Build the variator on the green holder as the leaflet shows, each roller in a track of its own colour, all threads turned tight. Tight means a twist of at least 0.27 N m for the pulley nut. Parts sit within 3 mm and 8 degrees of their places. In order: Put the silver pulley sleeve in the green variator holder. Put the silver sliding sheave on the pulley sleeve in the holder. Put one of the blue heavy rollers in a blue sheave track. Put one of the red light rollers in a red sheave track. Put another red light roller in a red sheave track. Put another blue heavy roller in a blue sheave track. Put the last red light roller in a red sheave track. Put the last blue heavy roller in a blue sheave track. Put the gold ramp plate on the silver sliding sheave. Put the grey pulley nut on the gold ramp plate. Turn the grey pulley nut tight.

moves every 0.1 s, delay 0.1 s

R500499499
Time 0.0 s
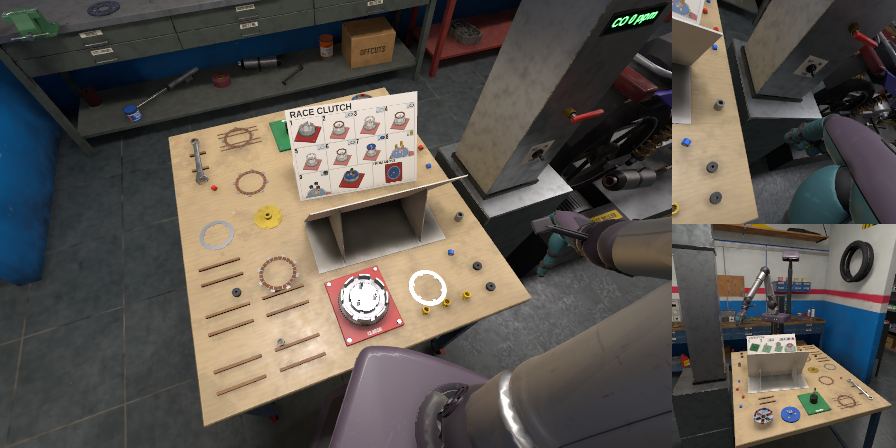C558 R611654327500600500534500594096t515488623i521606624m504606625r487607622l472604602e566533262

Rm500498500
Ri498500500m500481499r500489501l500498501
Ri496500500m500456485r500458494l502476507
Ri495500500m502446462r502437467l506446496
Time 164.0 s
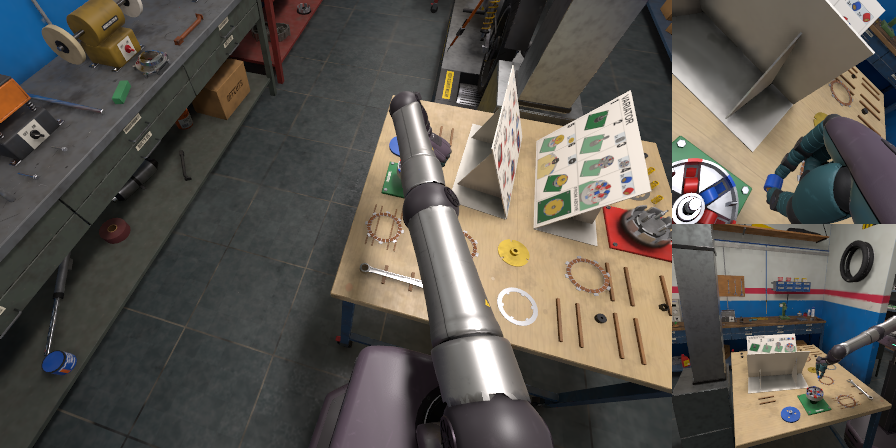C558 R574690416500600500598500480002t515536624i516561626m506544568r490541560l478540555e545626330

R486475498500490500500
R478467498500485500500
R472463498500482500500
R470464498500480500500
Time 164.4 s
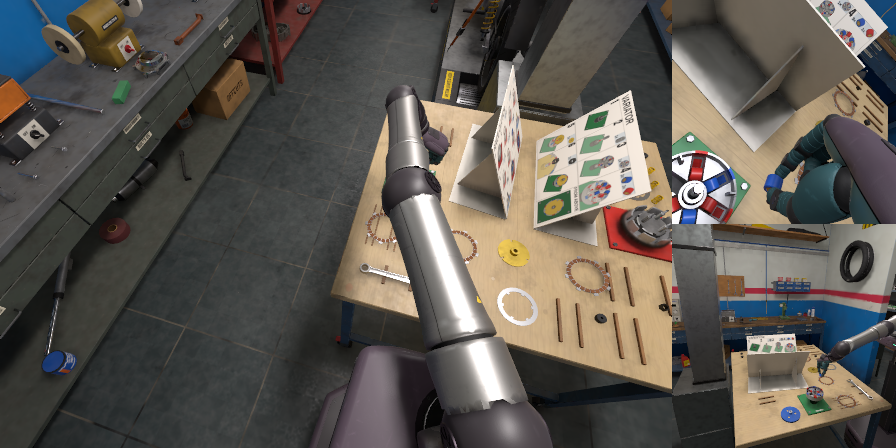C558 R570683416500600500600500491002t515536624i516561626m506544568r490541560l478540555e534615330

R474472498500483500500
R480481498500487499500
R488490498500492499500
hold
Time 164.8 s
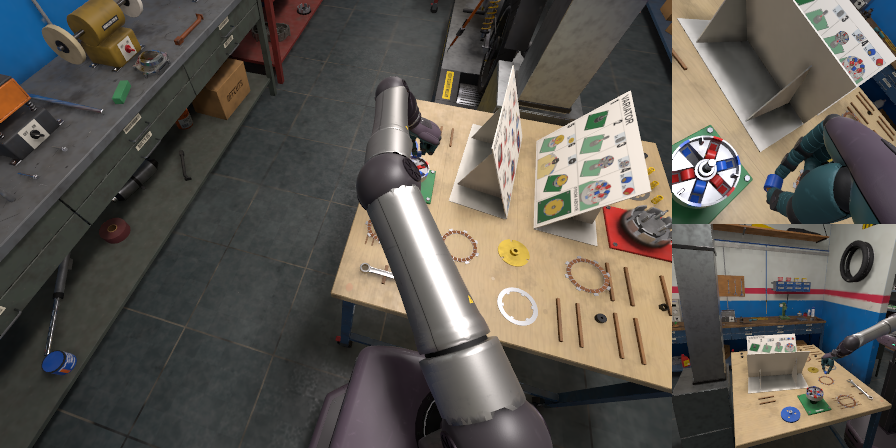C558 R562674416500600500600500508002t515536624i516561626m506544568r490541560l478540555e523602326

hold
hold
hold
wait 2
B498504496
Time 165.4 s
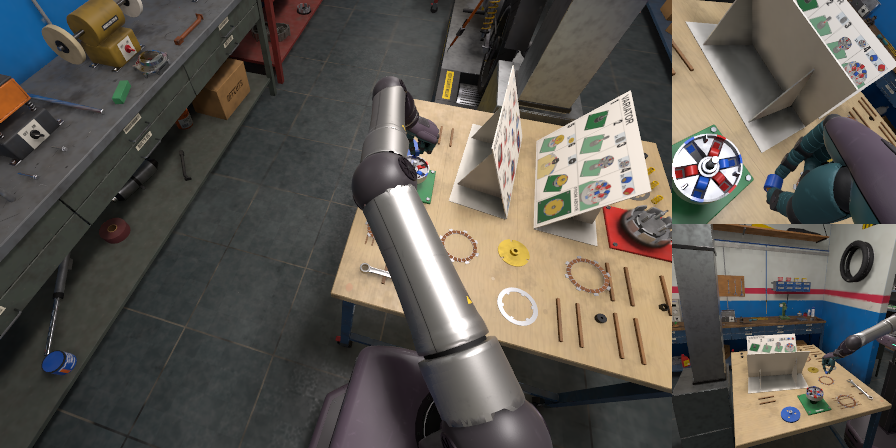C558 R561674416501600500599499511002t515536624i516561626m506544568r490541560l478540555e521601325

B496510489
B492519480
B489526472
B487534464
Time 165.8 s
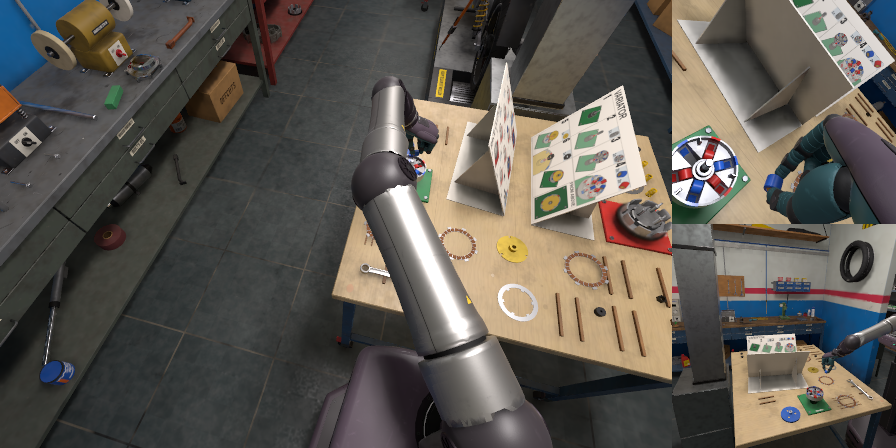C558 R560674416500600500599500511002t515536624i516561626m506544568r490541560l478540555e520601325

B485541457
B482547450
B480552444
B479557439
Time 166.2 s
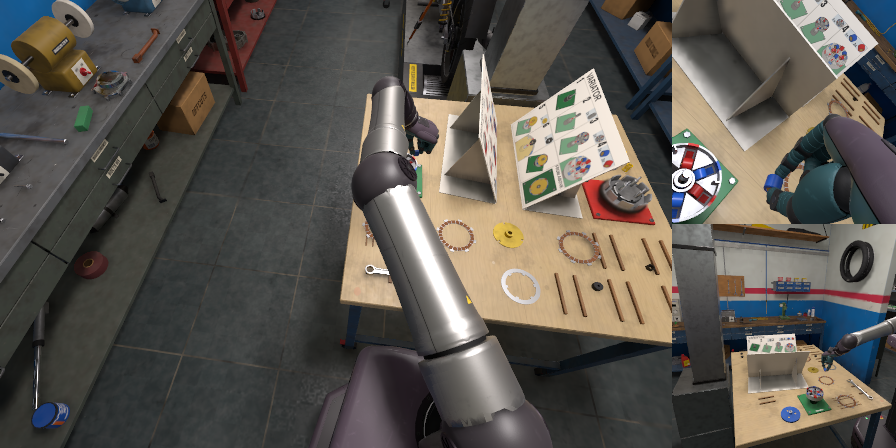C558 R561674416501600500599499511002t515536624i516561626m506544568r490541560l478540555e521601325

B478562435
B477565432
B476568429
B476569427
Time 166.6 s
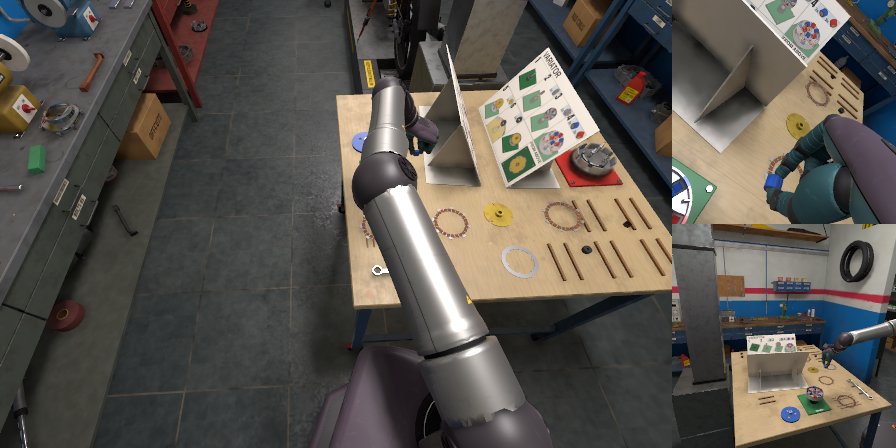C558 R561674417501600500599499511002t515536624i516561626m506544568r490541560l478540555e522601325

B476570426
B476569427
B476568429
B477565431
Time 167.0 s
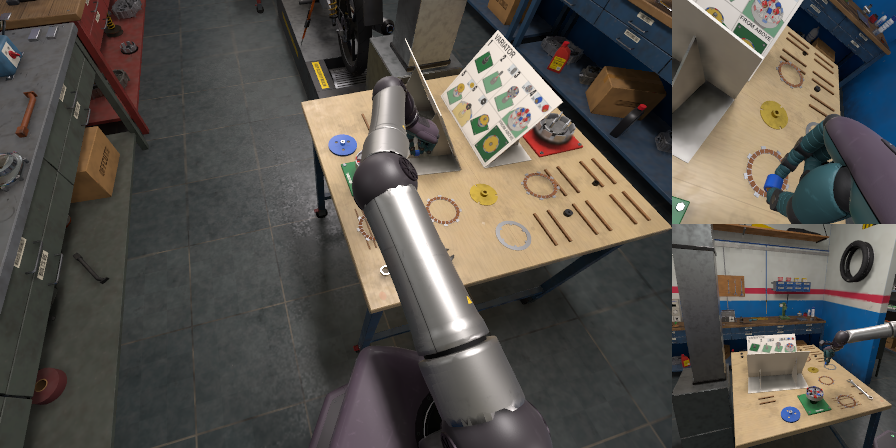C558 R561674417501600500599500511002t515536624i516561626m506544568r490541560l478540555e521601325

B478562434
B479558438
B480553444
B482548449
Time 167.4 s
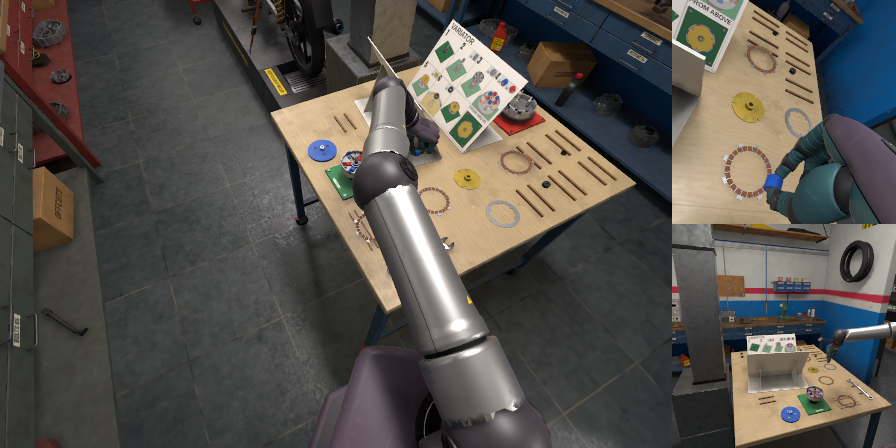C558 R561674416500600500599500511002t515536624i516561626m506544568r490541560l478540555e523601325

B484542456
B487535463
B489527471
B492519478
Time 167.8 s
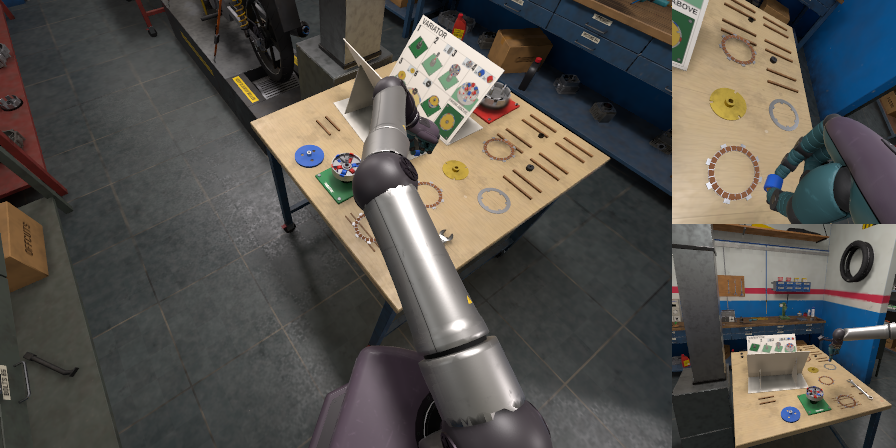C558 R562674416501600500599499511002t515536624i516561626m506544568r490541560l478540555e522601325

B495512486
B498506495
B501510500
B505521503
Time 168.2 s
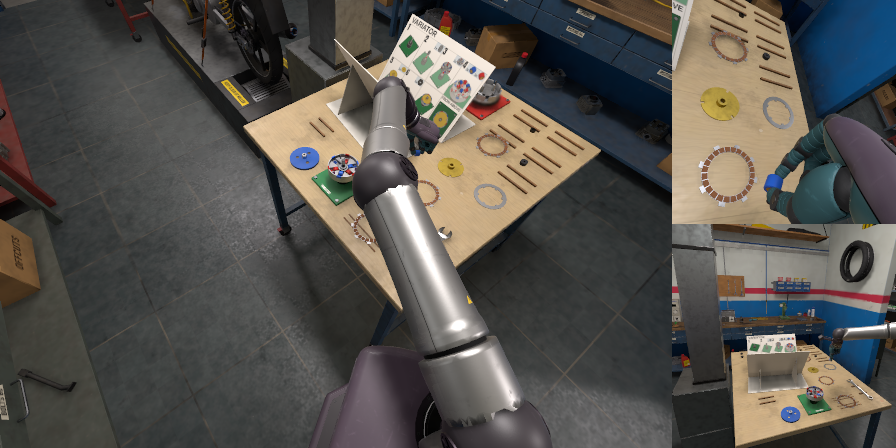C558 R561674416500600500599500511002t515536624i516561626m506544568r490541560l478540555e522601325

B508536504
B510547505
R498500500500500500500 B511553505
B511553505
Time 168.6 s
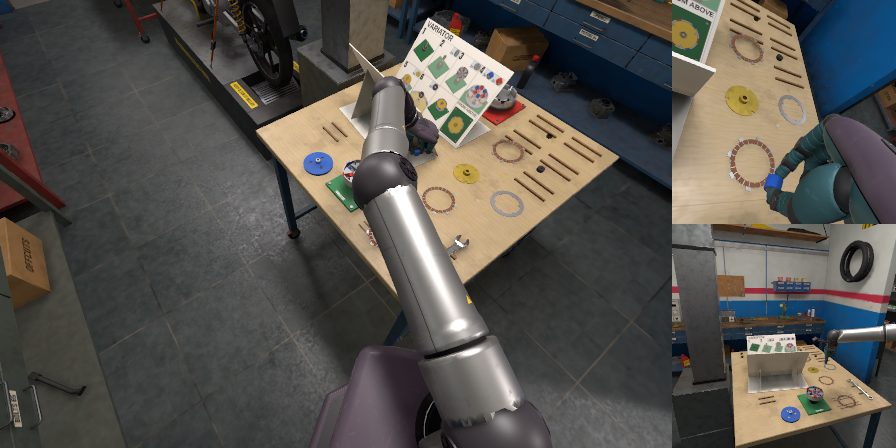C558 R561674417500600500599500511002t515536624i516561626m506544568r490541560l478540555e523601324

B509548505
B507538504
B505524503
hold
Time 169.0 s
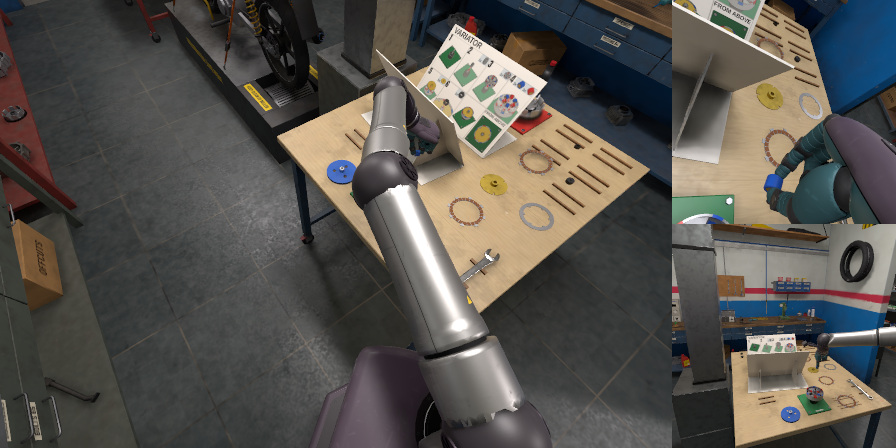C558 R562674416500600500599500511002t515536624i516561626m506544568r490541560l478540555e524600323

hold
hold
hold
hold
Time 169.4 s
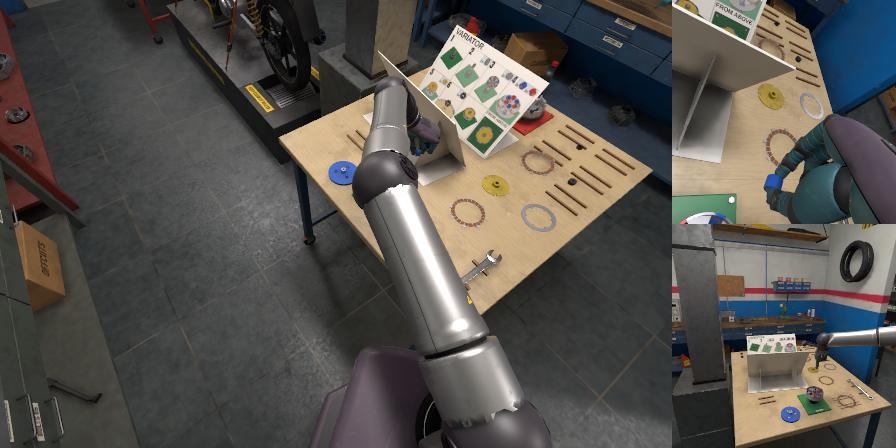C558 R561674416500600500599500511002t515536624i516561626m506544568r490541560l478540555e520600325

hold
hold
hold
R497500499500497500500
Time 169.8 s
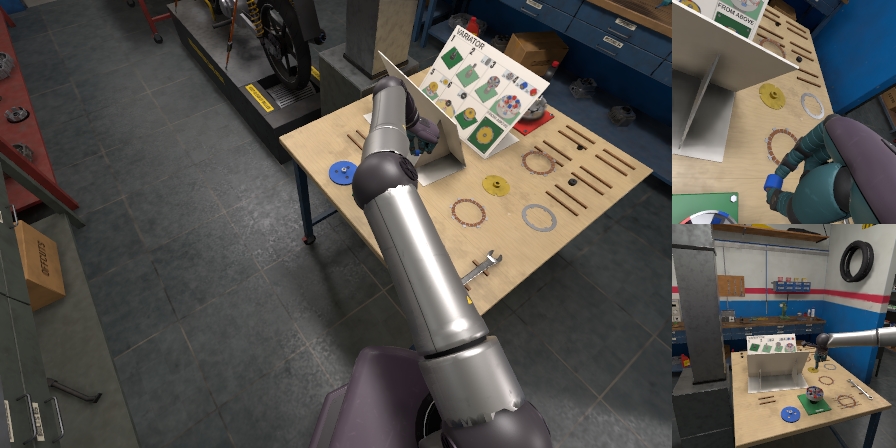C558 R561674416500600500599500511002t515536624i516561626m506544568r490541560l478540555e521601325

R493502499500494500500
R484508501500487500500
R476514502500481500500
R466525503500474500500
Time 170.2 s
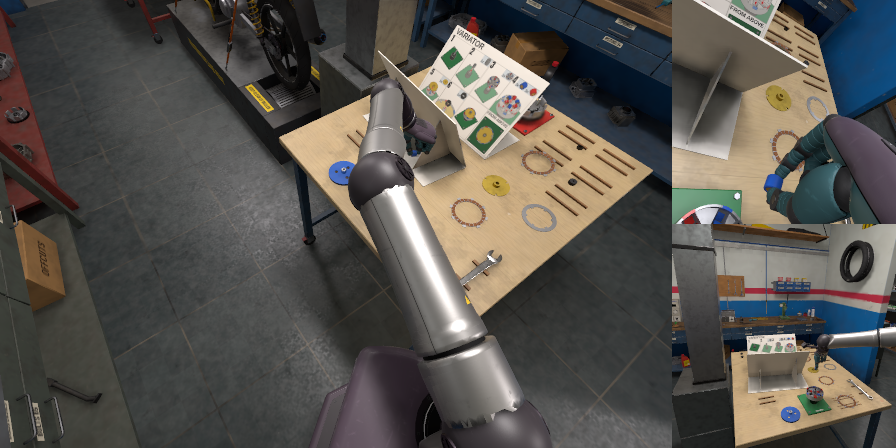C558 R558675417500600500598500519002t515536624i516561626m506544568r490541560l478540555e519600324

R461534504501470500500
R460541504501470500500
R463542503501473500500
R471536502500479500500
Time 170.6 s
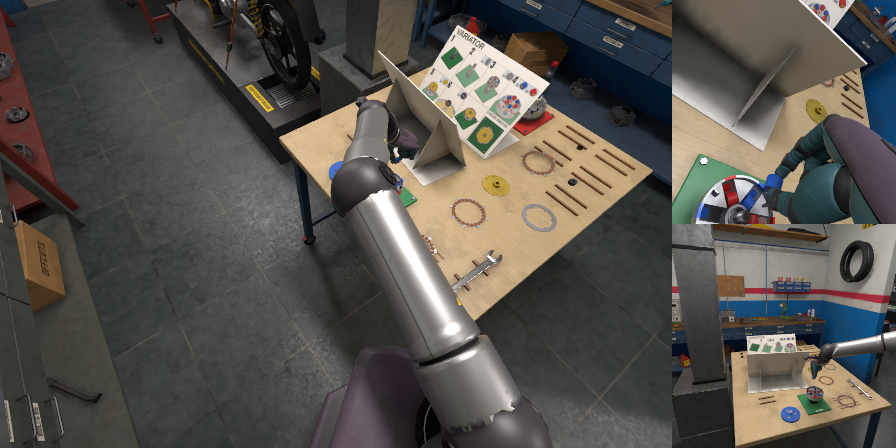C558 R547686419500600500588500547002t515536624i516561626m506544568r490541560l478540555e513600322

R480526501500485500500
R489516500500491501500
hold
hold
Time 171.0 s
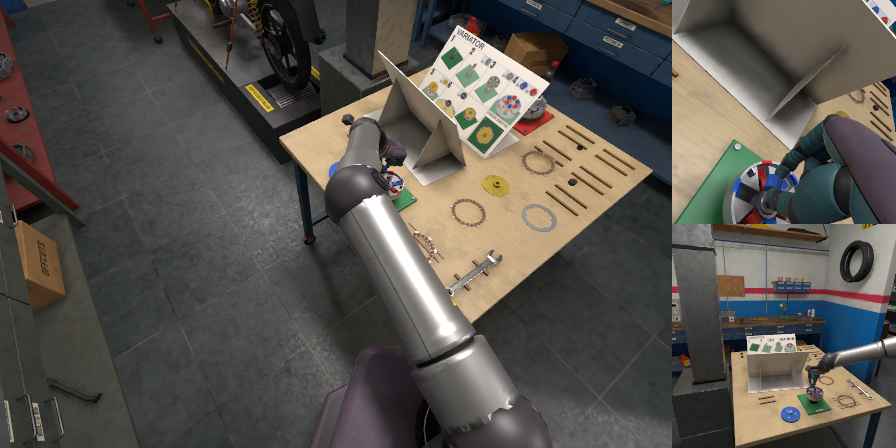C558 R540694419500600499579500561002t515536624i516561626m506544568r490541560l478540555e511603321

hold
hold
R501503498501499500500
R501508498
R500516497
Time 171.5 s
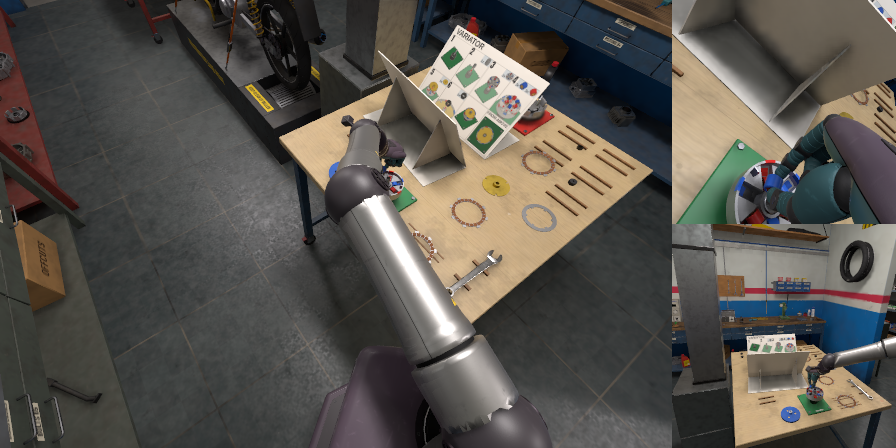C558 R540695420500600500578500562002t515536624i516561626m506544568r490541560l478540555e511603321

R500523497
R500526497500499500500
R500525498t500504499i500495498
R501520498t500501500i500498500
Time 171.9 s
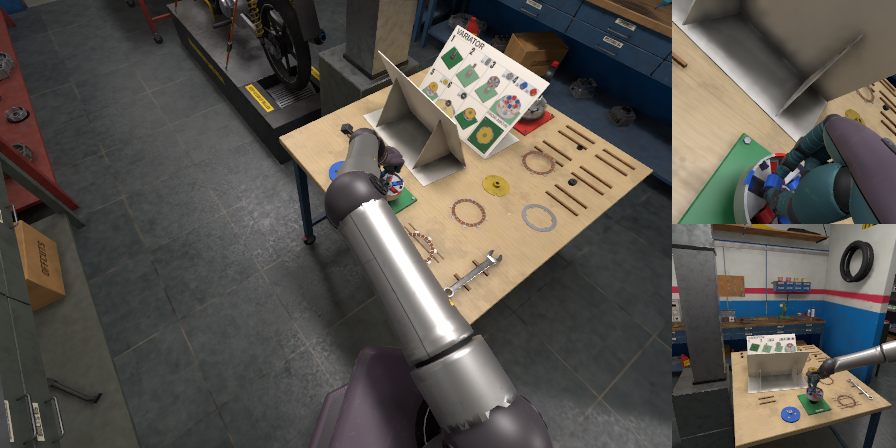C558 R540702419500600500578500563002t515536624i516561626m506544568r490541560l478540555e511607322

R501513498t500499500i500501500
R501507498t500497500i500503500
Rt500497500i500504500
hold
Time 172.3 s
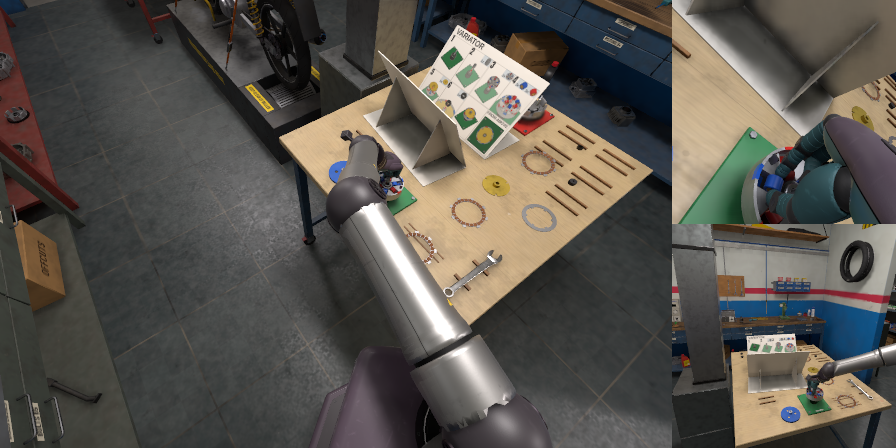C558 R540707419500600500578500563005t515533625i516562626m506544568r490541560l478540555e511611322

Rt500498500
hold
hold
R501494499i499502500
R501488498
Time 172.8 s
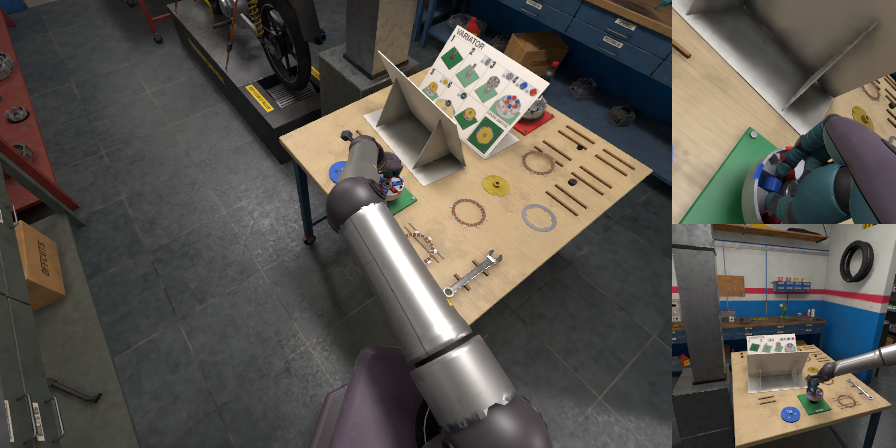C558 R540707419500600500578500563008t515531625i516564626m506544568r490541560l478540555e511611322

R504476496501498500500i499501500m500500501r500500501l500500501
R509465491501496500500t500494500i500504500m500500502r500500502l500500502
R520456483500492500500t500490500i500507500m500500502r500500503
R531453474500487500500t500492500m500500502r500500503l501500502
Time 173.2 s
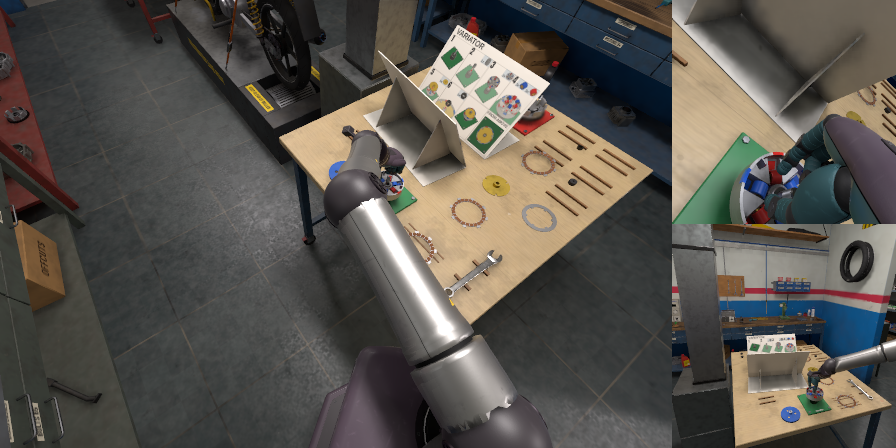C558 R541700418500600501576500565013t515528625i515567626m506544569r490541562l478540556e510606321

R546457465500482500500m500500502
R558465458500477500500m500500502r500500502l500500502
R567479455499473500500m500500502l500500501
R572492456499471500500m500500502r500500502
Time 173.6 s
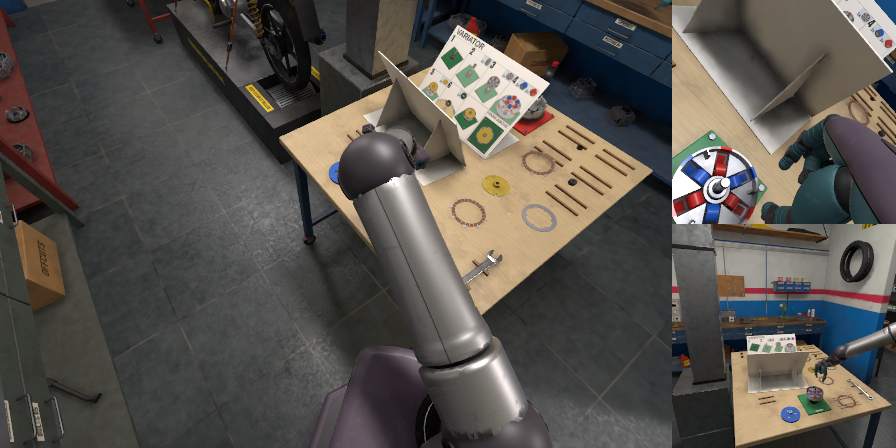C558 R556687408500600501562500578022t515522625i515572626m506544572r490541565l478540559e516584318

R572505461500471500500m500500502r500499501l501499501
R570514467500472500500
R568521472501473500500
R567526476501473501500
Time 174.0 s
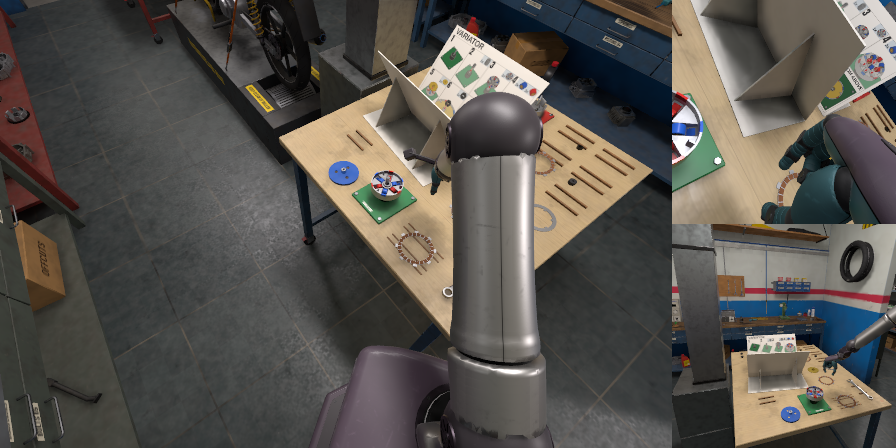C558 R577690396500600499536501593022t515521625i515572626m506544574r490540566l479539560e547569317

R567529477501474501500
R568528477501475501500
R569526476501475501500
R567521475501476501500e616568427
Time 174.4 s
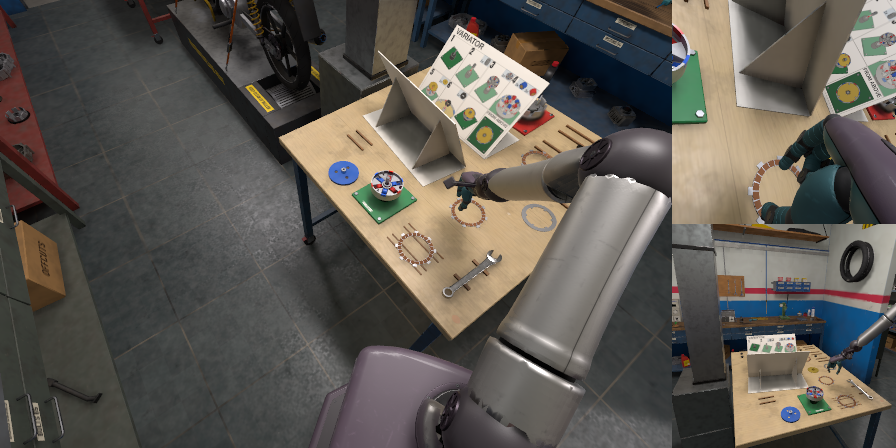C558 R597699389500600499508501600022t515521625i515572626m506544574r490540566l479539560e588575309

R563514475501478501500e594569425
R552507477502483501500
R537503482501488501500
R521501488501493500500
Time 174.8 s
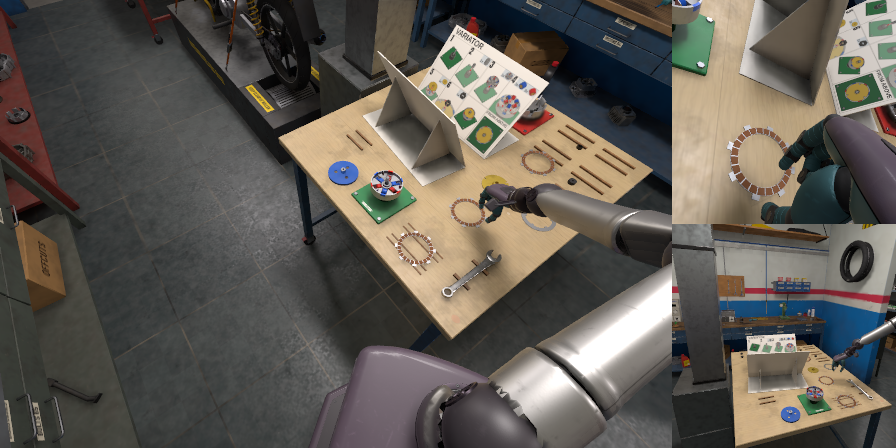C558 R614704382500600500485500599022t515521625i515572626m506544574r490540566l479539560e619594289

hold
hold
hold
hold
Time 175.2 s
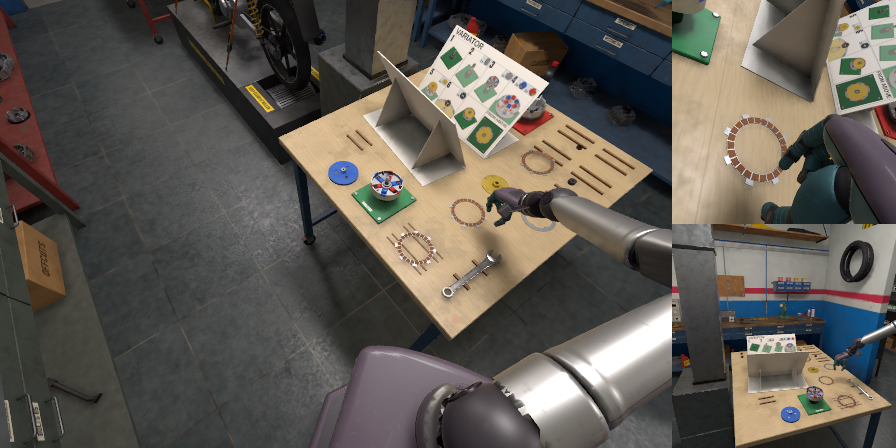C558 R619704380500600500481500598022t515521625i515572626m506544574r490540566l479539560e625600282

hold
hold
hold
R498499500
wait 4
B499496503
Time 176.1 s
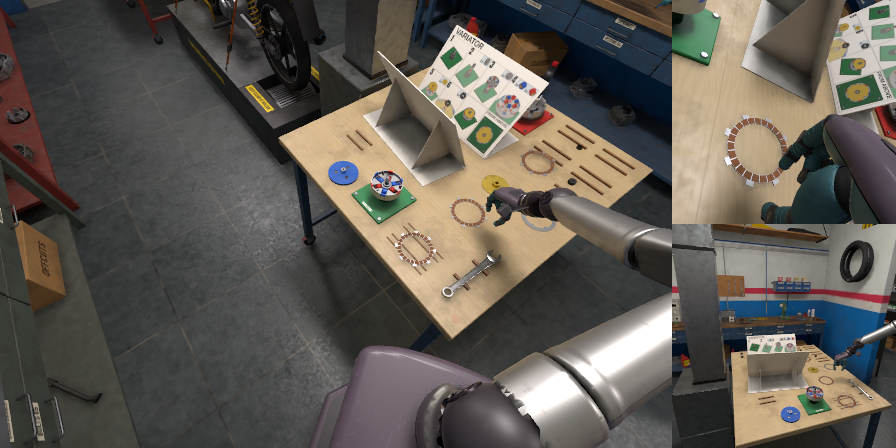C558 R618704380500600500481500598022t515521625i515572626m506544574r490540566l479539560e625600282

B497487509
B493474517
B490462526
B488451533
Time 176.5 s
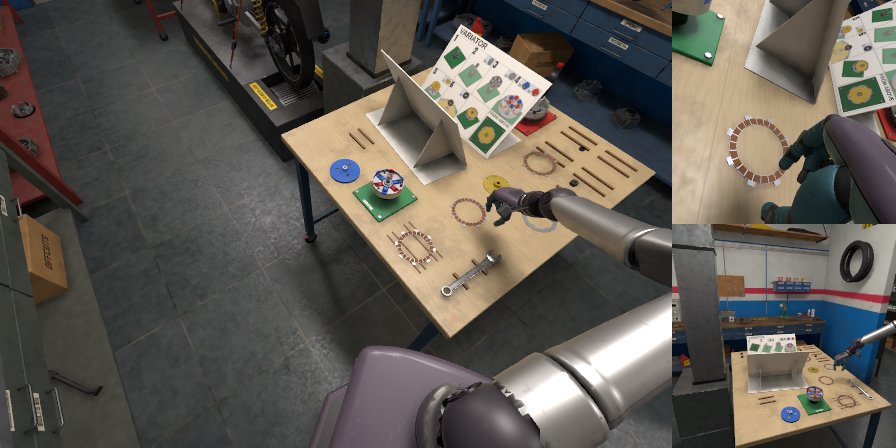C558 R619704380500600500481500598022t515521625i515572626m506544574r490540566l479539560e626600281

B486443538
B485438542
R500500499 B485437543
B486438543
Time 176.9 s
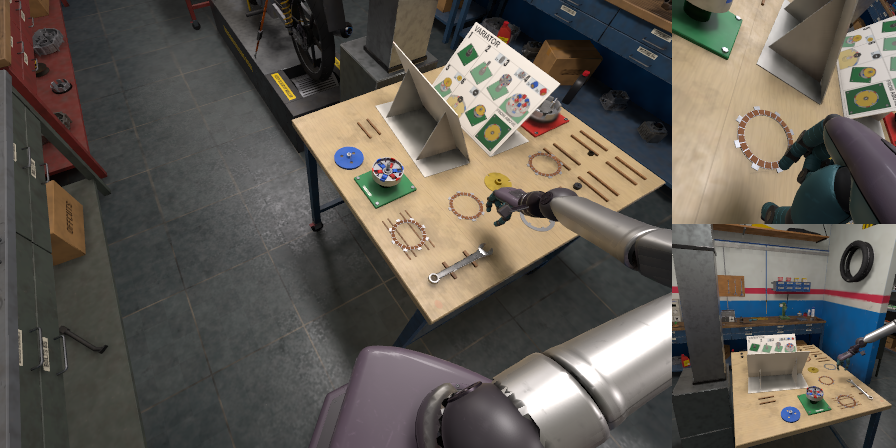C558 R618704380500600500481500598022t515521625i515572626m506544574r490540566l479539560e625600282

B486441540
B488447536
B490457530
B492468522
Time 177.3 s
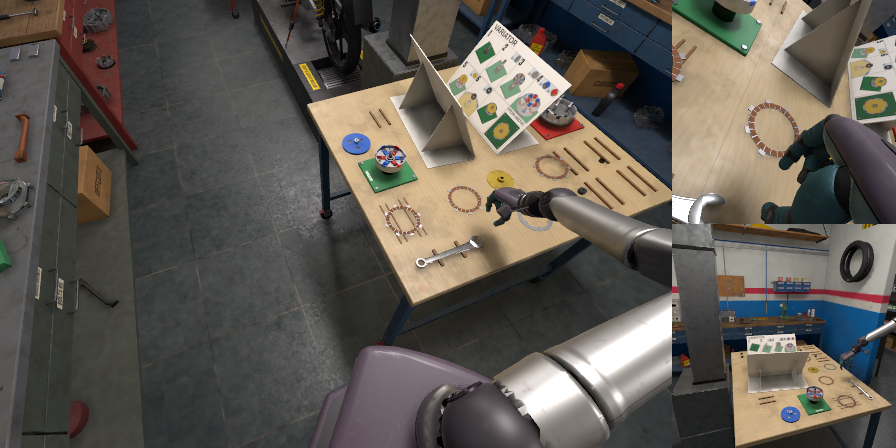C558 R618704380500600500481500598022t515521625i515572626m506544574r490540566l479539560e624600283

B495481513
B498492506
B503494506
B508487512
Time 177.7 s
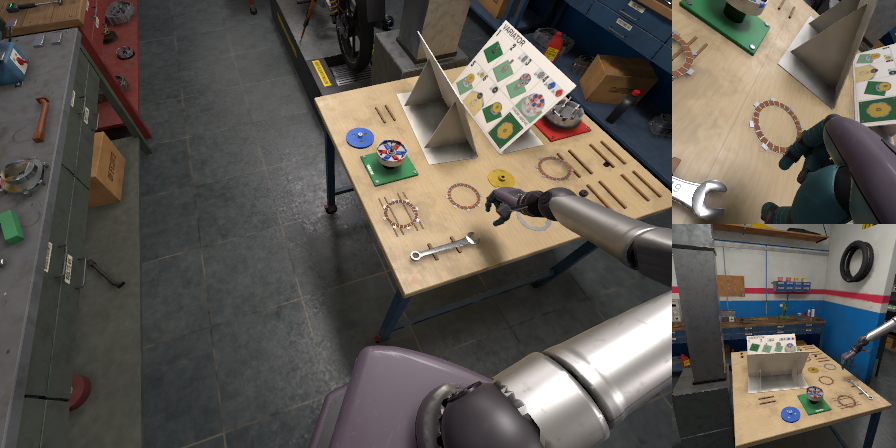C558 R618704381500600500481500598022t515521625i515572626m506544574r490540566l479539560e624600283

B514476520
B519466527
B524458533
B528452539
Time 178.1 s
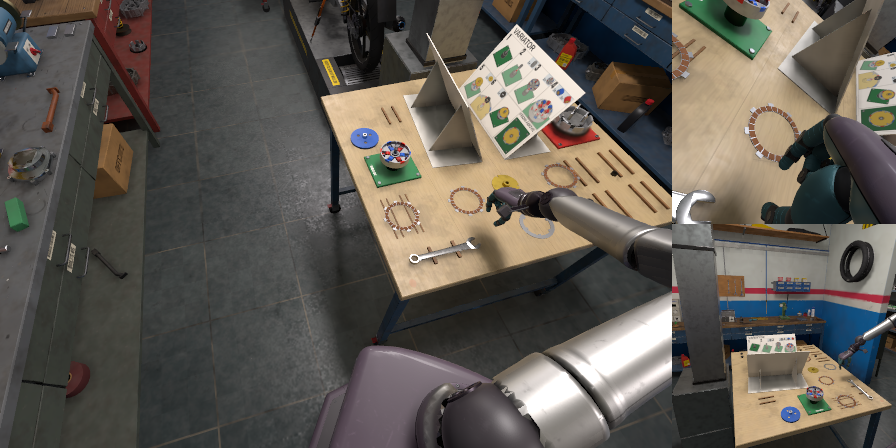C558 R619704380500600500481500598022t515521625i515572626m506544574r490540566l479539560e626600282

B531448544
B533444548
B535441550
B536440551
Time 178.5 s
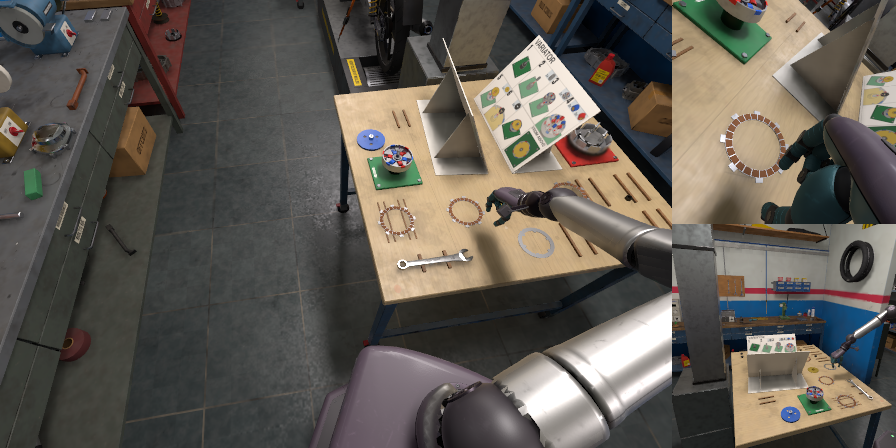C558 R618704380500600500481500598022t515521625i515572626m506544574r490540566l479539560e625600282

B536440550
B535442549
B533445546
B530450542
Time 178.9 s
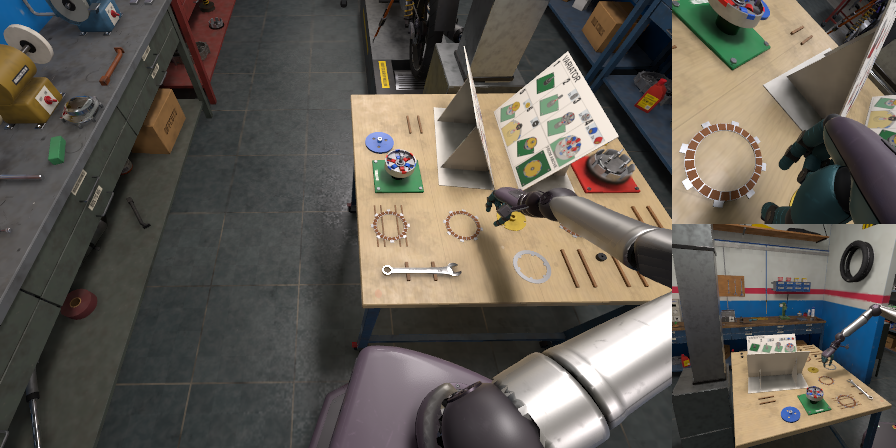C558 R618704380500600500481500598022t515521625i515572626m506544574r490540566l479539560e624600282

B526456537
B522463532
B517471525
B512480517
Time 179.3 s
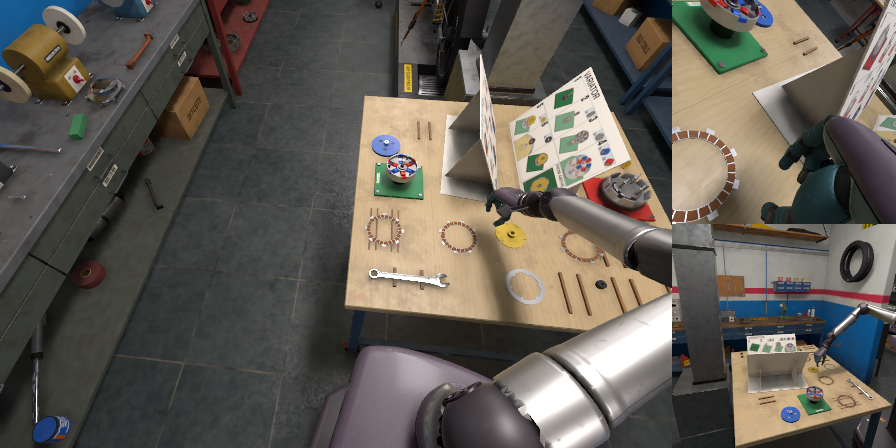C558 R618704380500600500481500598022t515521625i515572626m506544574r490540566l479539560e624600282

B506489509
hold
hold
hold
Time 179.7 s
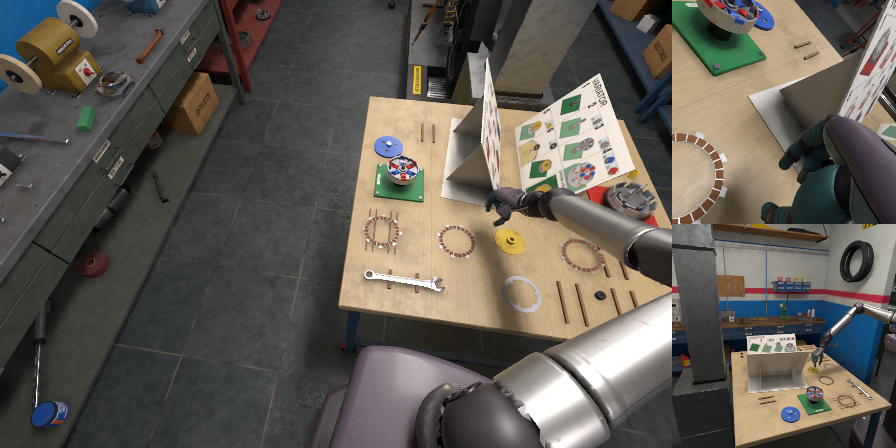C558 R618704380500600500481500598022t515521625i515572626m506544574r490540566l479539560e624600282

hold
hold
hold
hold
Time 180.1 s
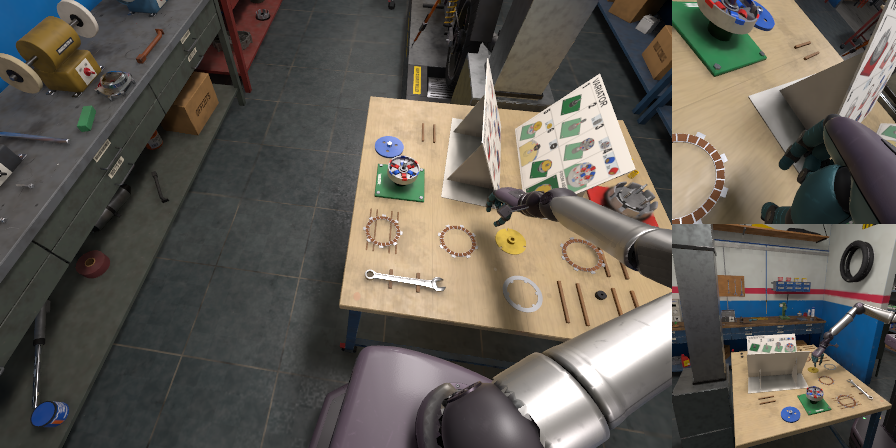C558 R618704380500600500481500598022t515521625i515572626m506544574r490540566l479539560e625600282

R505498497
R513498494
R528501490
R539506485
R548513482
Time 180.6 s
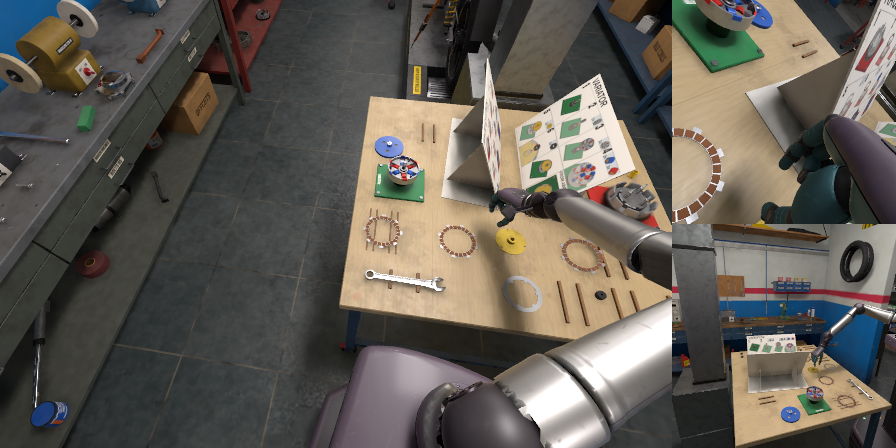C558 R622704379500600500481500598022t515521625i515572626m506544574r490540566l479539560e626601280

R549517482
R540518485500499500500
R529515488
R516510493
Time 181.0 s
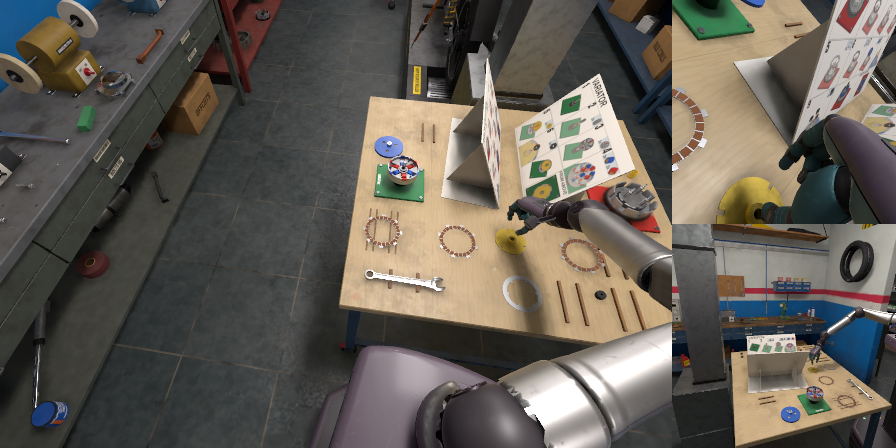C558 R636708374500600500481500598022t515521625i515572626m506544574r490540566l479539560e630611273

R508505496500500500500
hold
hold
hold
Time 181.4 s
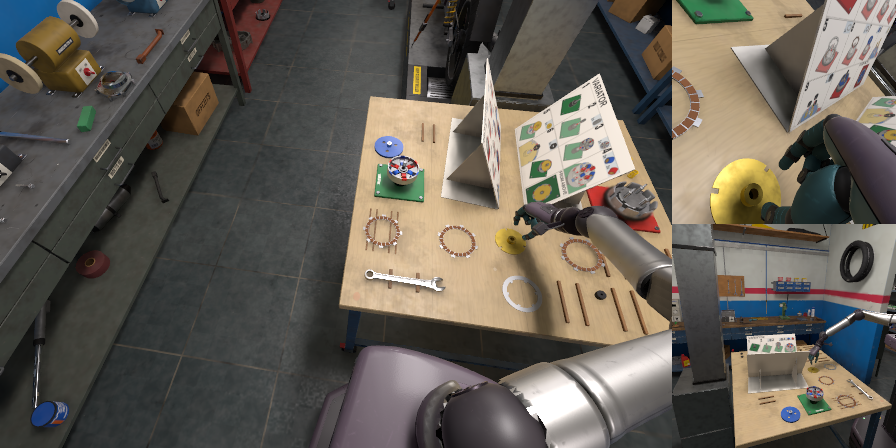C558 R640711372500600500480500598022t515521625i515572626m506544574r490540566l479539560e630615272

hold
R498504500
R498510500
R498519500
R498527500
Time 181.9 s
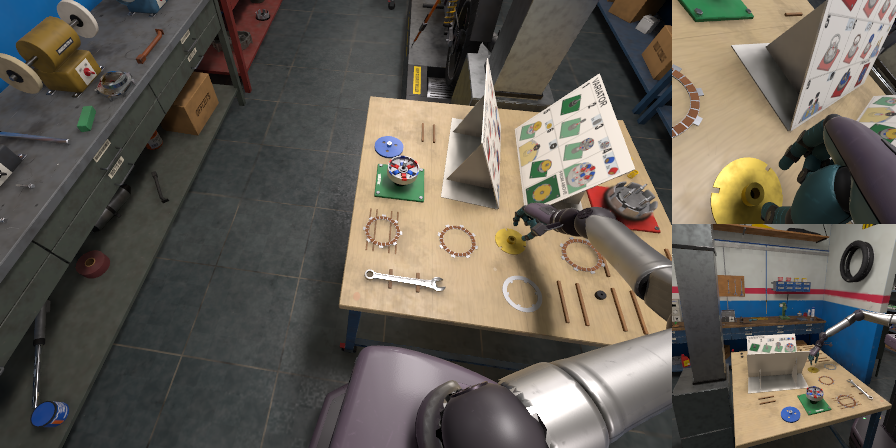C558 R640713373500600500480500598022t515521625i515572626m506544574r490540566l479539560e630616272

R499530500
R499530500t501506500i500493500
R499523500
R499516500t500506500i500493500
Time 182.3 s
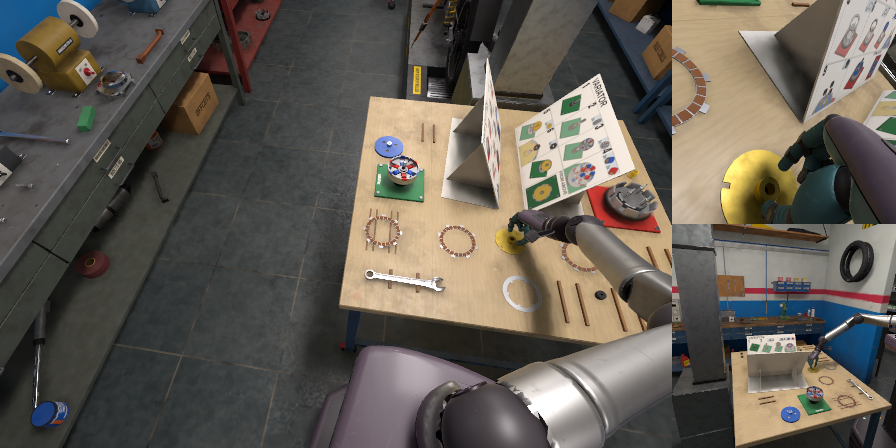C558 R640722373500600500480500598017t515524625i515569626m506544574r490540566l479539560e630623274

Rt500505500i500493500
Rt500500499i501493500
Rt500503499i500496499
Rt501510498i501492497m500500499r500500499l500501499
Rt501516496i502487495m500500497r500500497l501500497
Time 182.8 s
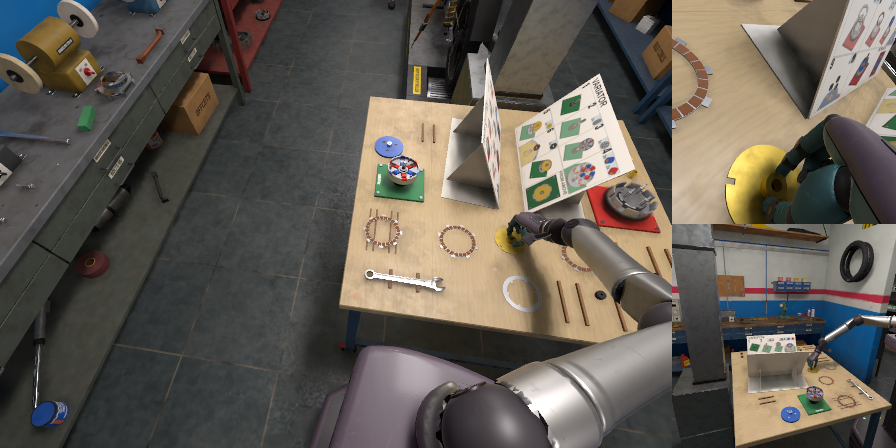C558 R640725373500600500480500598012t515526625i515563626m506544574r490540566l479539560e629626275

Rt501517495i502486495l501500497
Rm500500497r500500497l501500497
Rt501515496m500500497r500500497l501500497
Rm500500497r500500497
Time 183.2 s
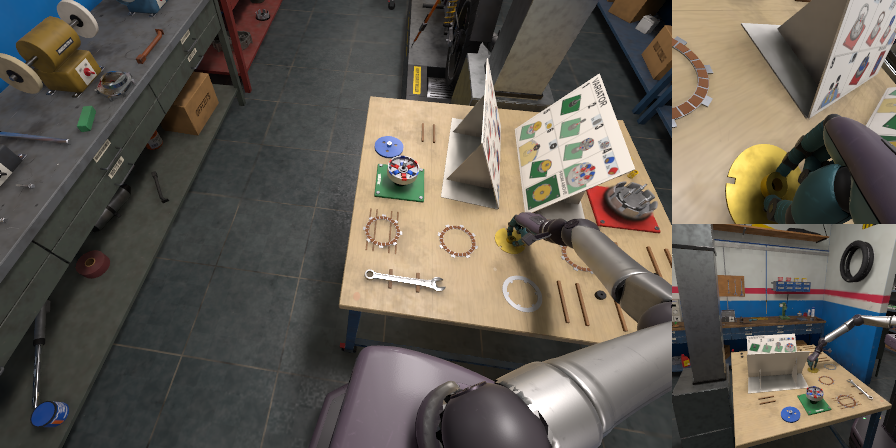C558 R640725373500600500480500598010t515528624i515562625m506544570r490540562l479539556e629626275

Rm500500497r500500497l500500498
hold
R498498499m500500497r500501497l500501498
R498494499
R495487499m500500497
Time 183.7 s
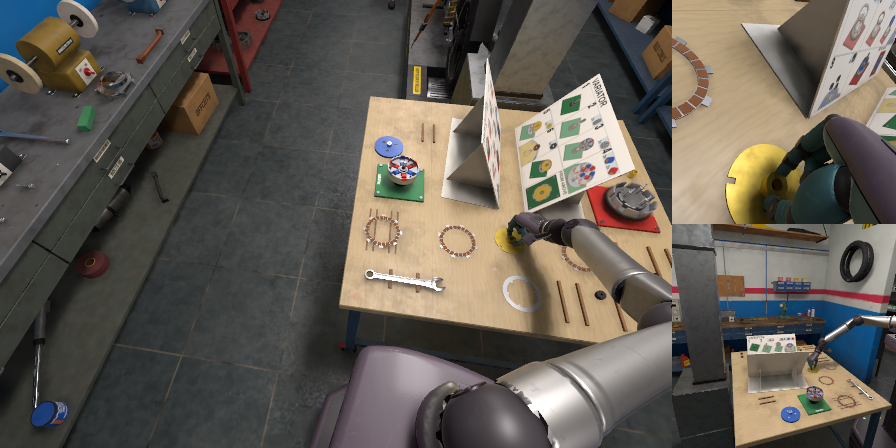C558 R640725373500600500480500598010t515528624i515562625m506544567r490540559l479540553e629626275

R492478501500501500500r500501499l500501499
R480470503500502500500t501513497i502488497m500501498
R467466506500503500500t501509498i501493498r500501499l500501499
R450466511500504500500t501510497i501491497r499501499
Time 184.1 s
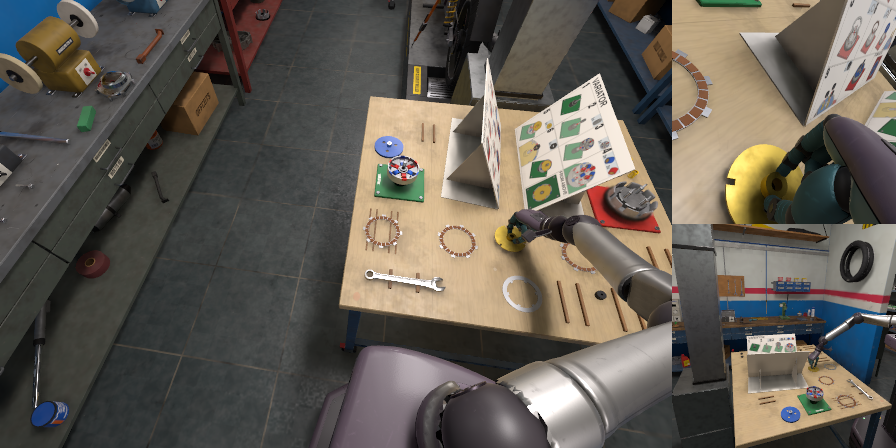C558 R638720373500600500481500598011t515528624i515562626m507544564r490541557l478541552e629620274

R438468515500505500500t501511497i502489496r499502499
R429469518500506500500t501513497i502487496
R427468521500507500500t501514496i502486496
R427466524500508500500t501515496
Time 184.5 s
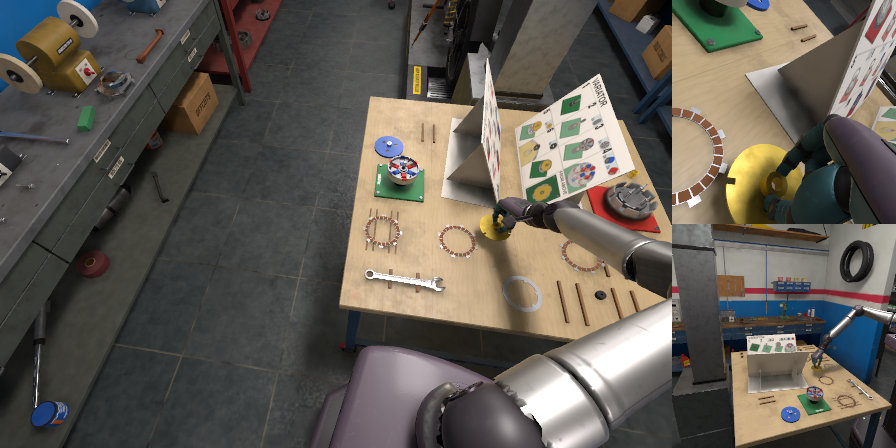C558 R621710378500600500486500599011t515528624i515563625m507545563r490543556l478541551e625603282

R429465528500509500500t502515496
R431464532500510500500i503485495
R433464536500511500500
R436464542500512499500
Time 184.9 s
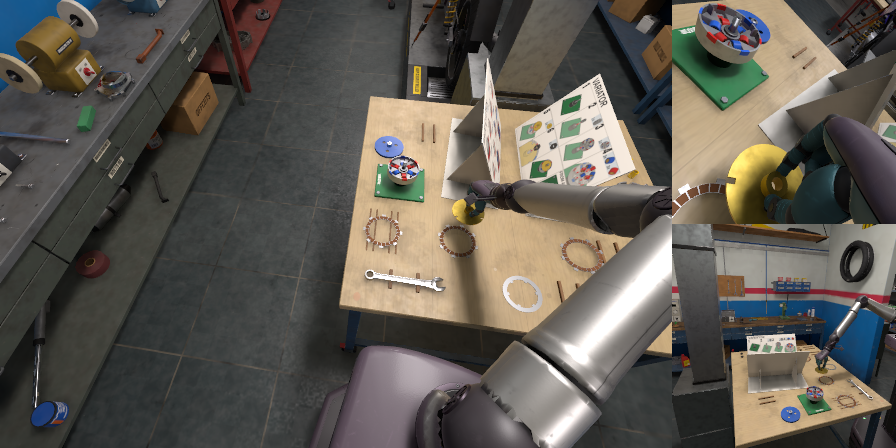C558 R599700386500600500495500600010t515529624i515563626m507545563r490543556l478541551e606583299

R439466547500513499500
R442470553500515499500
R446476557500516500500
R449487562500517500500
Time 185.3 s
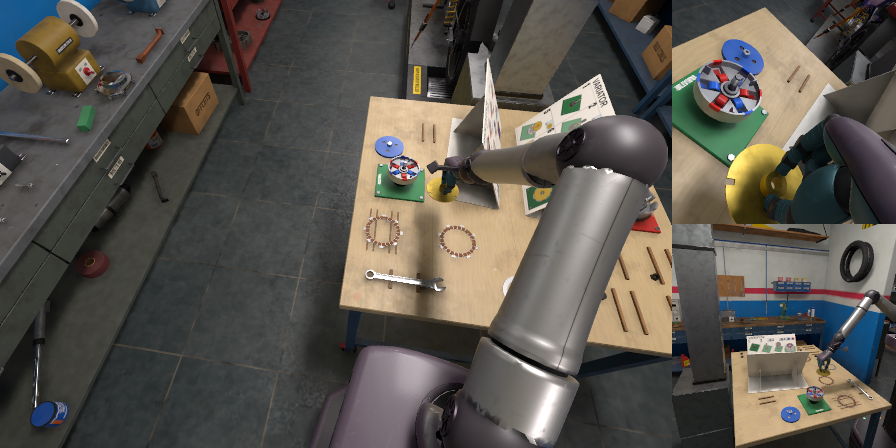C558 R581690400500600499509501600010t515529624i516563626m507545563r490543556l478541551e577573313

R454498564501518500500e423539532
R460510560501517499500
R467517553501516499500
R476518540501512499500
